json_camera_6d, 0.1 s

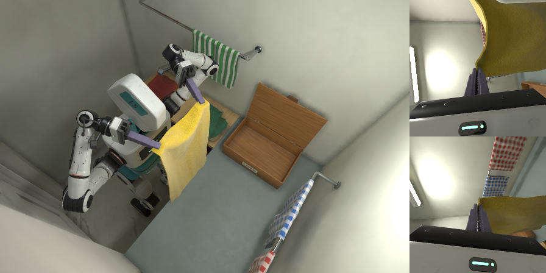R -175 35 892, 92 37 11, -25 36 90, 3. L -15 -144 1007, 50 84 -19, -25 36 90, 3. Base. Camera 2303, 5 -51 -86
{"right": {"position": [-0.175, 0.035, 0.892], "rotation": [-0.297, 0.855, -0.425, -0.253, 0.359, 0.899], "gripper": 0.003}, "left": {"position": [-0.015, -0.144, 1.007], "rotation": [-0.825, 0.403, -0.396, -0.255, 0.360, 0.897], "gripper": 0.003}, "base": [0.000, 0.000, 0.000]}

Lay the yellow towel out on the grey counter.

{"right": {"position": [-0.174, 0.047, 0.919], "rotation": [-0.335, 0.847, -0.413, -0.290, 0.325, 0.900], "gripper": 0.005}, "left": {"position": [-0.013, -0.133, 1.035], "rotation": [-0.808, 0.425, -0.409, -0.287, 0.323, 0.902], "gripper": 0.000}, "base": [0.000, 0.000, 0.000]}
